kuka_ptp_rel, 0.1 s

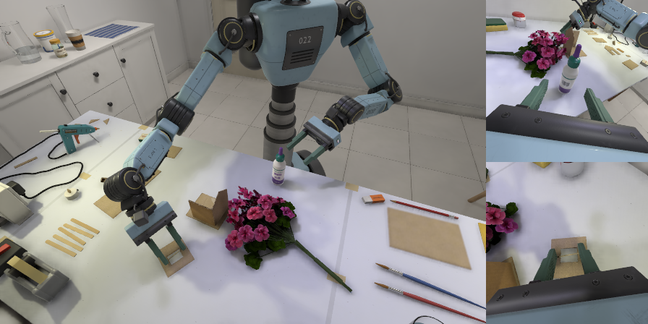R joints 30 47 6 54 -110 73 -57, 527 -584 26, 60 28 -75, 41 -91 -1, 41. L joints 44 17 -66 105 -123 43 -9, 388 -151 98, 16 -88 -44, -98 -18 1, 70. Torso joints 208. Camera 857 -498 616, -67 23 -70, 35 93 -3

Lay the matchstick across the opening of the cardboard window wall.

R: PTP_REL {A1 -0.21, A2 -0.06, A3 0.05, A4 0.07, A5 0.05, A6 -0.14, A7 -0.04}
R: GRIP(37.4)
